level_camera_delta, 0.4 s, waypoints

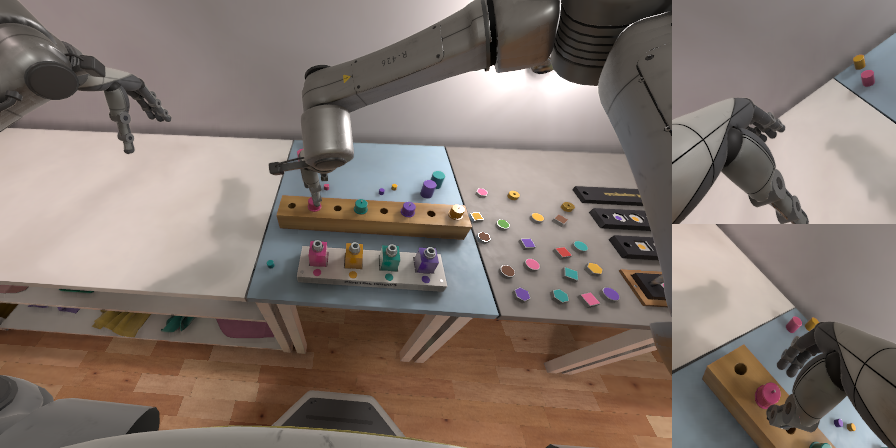R -54 434 459, 0 100 0, -23 0 97, 48, tips 13 19 134, 25 84 135, 6 82 135, -11 43 71. L -395 304 507, 0 100 0, -7 0 -100, 104, tips 9 10 133, 25 -112 135, 6 -113 135, -11 -113 131. Base. Camera 538, 0 77 64, 100 0 0

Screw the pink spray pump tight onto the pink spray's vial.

R500521500500500500488t501506500i500492500m500493500r500500500 L500500500 B500500500
